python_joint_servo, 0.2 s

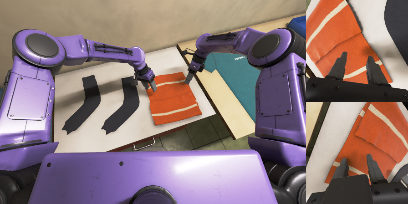R joints 108 14 20 62 10 -80 149, 553 -221 855, -32 21 -92, -78 49 38, 45. L joints 105 9 43 78 -16 -57 16, 501 5 854, -21 -32 -92, 50 78 -38, 46. Torso joints 766. Base. Camera 112 -1 1461, 44 -1 -90, -2 -100 0
right.servo_j([1.877, 0.252, 0.343, 1.081, 0.167, -1.402, 2.600])
right.gripper.move(0.045)
left.servo_j([1.840, 0.160, 0.751, 1.361, -0.281, -0.994, 0.282])
left.gripper.move(0.046)
torso.move(0.766)
base.move(0.000, 0.000, 0.000)

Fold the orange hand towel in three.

right.servo_j([1.849, 0.132, 0.295, 0.999, 0.068, -1.215, 2.607])
left.servo_j([1.825, -0.010, 0.663, 1.158, -0.331, -1.056, 0.371])
